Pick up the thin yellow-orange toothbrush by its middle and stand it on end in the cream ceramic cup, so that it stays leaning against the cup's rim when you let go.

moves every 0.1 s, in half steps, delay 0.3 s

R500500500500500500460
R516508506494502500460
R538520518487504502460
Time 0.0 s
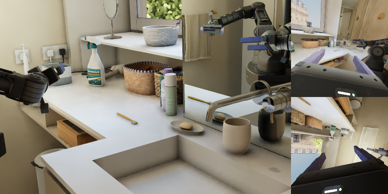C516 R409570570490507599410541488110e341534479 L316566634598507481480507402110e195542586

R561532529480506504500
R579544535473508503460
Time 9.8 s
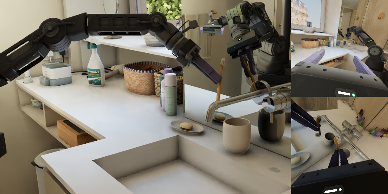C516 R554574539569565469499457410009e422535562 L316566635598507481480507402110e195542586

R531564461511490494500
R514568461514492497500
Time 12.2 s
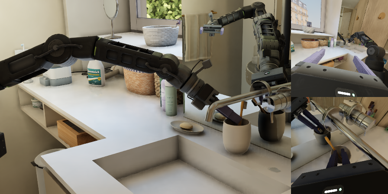C516 R565601521577563487508471405016e430545544 L316566634598507481480507402110e195542586

hold
hold
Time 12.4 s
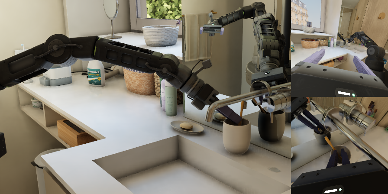C516 R565601521577563487508471405016e430545544 L316566634598507481480507402110e195542586

R490486502500502500540
R482474508500502500540
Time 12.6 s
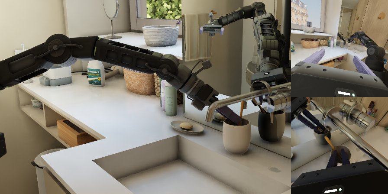C516 R565602521577563487508471405016e430545544 L316566634598507481480507402110e195542586

R477460517501502499540
R475450524504502498540
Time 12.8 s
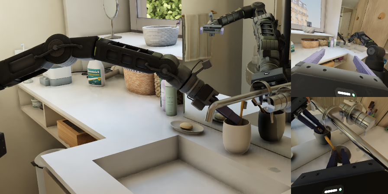C516 R565602521577563487508471405016e430545544 L316566634598507481480507402110e195542586

R472436534506504497538
R462428536504506498500
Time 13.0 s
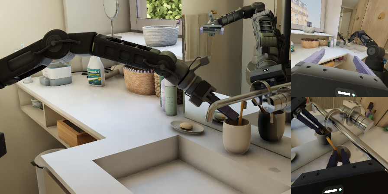C516 R563598522577563486507471405017e429542546 L316566634598507481480507402110e195542586

R443438515500502500500
R429458489496498502500
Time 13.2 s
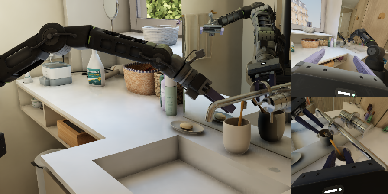C516 R560592525577562487506473404035e426536547 L316566634598507481480507402110e195542586

R435478476494496503500
R452492475496494504500
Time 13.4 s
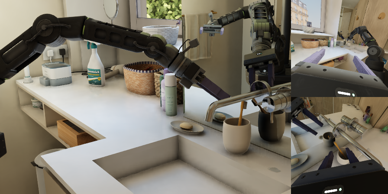C516 R555584530578562486504474404053e421530550 L316566635598507481480507402110e195542586

R475500483
R493500493
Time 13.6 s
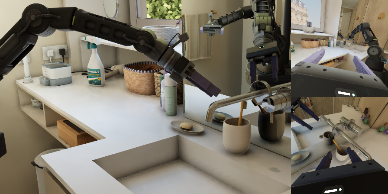C516 R547581527577562486505472404060e415521550 L316566634598507481480507402110e195542586

hold
hold
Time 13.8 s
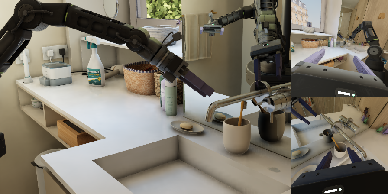C516 R543580525577563487507471405060e410517547 L316566634598507481480507402110e195542586

hold
hold
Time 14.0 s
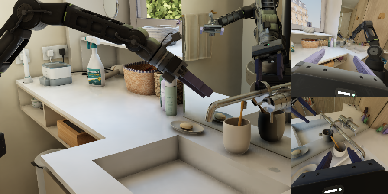C516 R543581525577563487508471405060e410516547 L316566634598507481480507402110e195542586

hold
hold
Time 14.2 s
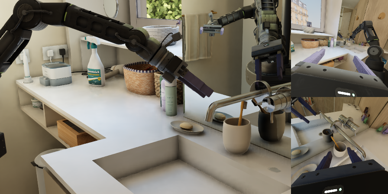C516 R543581525577563487508471405060e410517547 L316566634598507481480507402110e195542586

hold
hold
